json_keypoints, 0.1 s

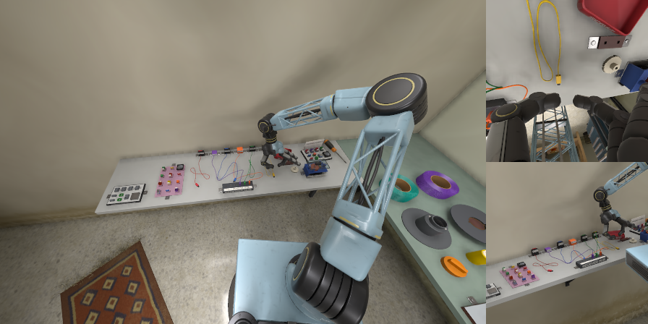R 616 47 77, -23 -26 -94, 13 -96 24, 20, tips 0 -23 158, 30 125 157, 0 20 160, -30 124 157. Camera 17 207 832, 64 4 -77, 6 -100 0
{"arm": {"points": [643.9, 78.9, 189.2, 613.6, 66.6, 72.0, 618.7, 28.3, 81.4], "thumb": [0.0, -22.7, 157.8], "index": [30.3, 125.1, 156.6], "middle": [0.0, 20.3, 159.8], "ring": [-30.3, 124.3, 157.3]}}

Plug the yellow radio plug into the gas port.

{"arm": {"points": [644.0, 83.2, 167.9, 611.2, 67.0, 51.9, 621.5, 29.9, 60.9], "thumb": [0.0, -22.8, 157.3], "index": [30.3, 125.4, 156.8], "middle": [0.0, 20.5, 159.9], "ring": [-30.3, 124.8, 157.2]}}
